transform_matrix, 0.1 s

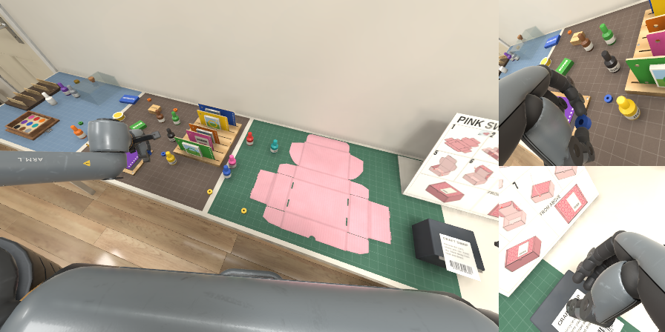R 253 -600 168, 58 37 -72, 10 -92 -39, 21, tips 17 28 124, 25 65 125, 6 66 125, -13 40 66. L 489 378 131, -1 0 -100, -87 -50 1, 5, tips 17 -30 107, 25 -60 109, 6 -45 65, -13 -42 58. Base. Head 4 56. Camera 122 5 640, 56 4 -83, 7 -100 0
right matrix: 0.807 0.099 0.582 0.253 -0.153 -0.917 0.368 -0.600 0.571 -0.386 -0.725 0.168; gripper: 0.021; thumb: 0.017 0.028 0.124; index: 0.025 0.065 0.125; middle: 0.006 0.066 0.125; ring: -0.013 0.040 0.066
left matrix: 0.500 -0.866 -0.013 0.489 -0.866 -0.500 -0.001 0.378 -0.005 0.012 -1.000 0.131; gripper: 0.005; thumb: 0.017 -0.030 0.107; index: 0.025 -0.060 0.109; middle: 0.006 -0.045 0.065; ring: -0.013 -0.042 0.058
base: 0.000 0.000 0.000
head: 0.068 0.977

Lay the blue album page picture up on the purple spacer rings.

right matrix: 0.807 0.099 0.583 0.252 -0.153 -0.917 0.368 -0.600 0.571 -0.386 -0.725 0.168; index: 0.026 0.065 0.125
left matrix: 0.499 -0.866 -0.011 0.488 -0.866 -0.499 -0.001 0.377 -0.004 0.011 -1.000 0.131; gripper: 0.000; thumb: 0.018 -0.034 0.106; index: 0.025 -0.056 0.107
base: -0.022 -0.001 0.122
